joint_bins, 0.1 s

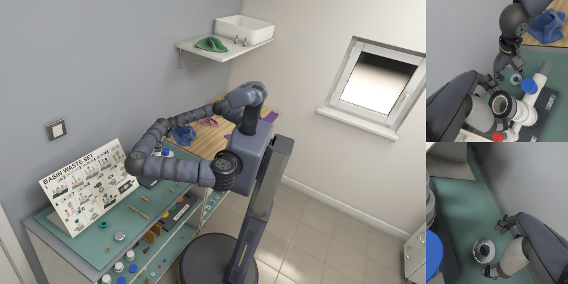R joints 73 42 -94 84 64 -38 23, 625 -170 83, 0 0 -100, 87 50 0, 73, tips 15 3 124, 24 91 125, 6 91 125, -10 40 66, -22 39 60. L joints 88 23 -90 103 62 -62 47, 523 -48 237, -1 0 -100, -76 65 1, 52, tips 15 -13 124, 24 -80 125, 6 -80 125, -10 -41 59, -22 -40 54. Torso joints 727. Base. Camera -96 983 1131, 23 -79 -57, -92 -37 14

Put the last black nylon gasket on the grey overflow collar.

128 128 128 128 128 128 128 195 128 128 128 128 128 128 128 128 128 128 128 128 128 128 128 128 128 128 128 128 128 128 100 128 128 128 128 128 128 128 128 128 128 128 128 128 128 128 128 128 128 128
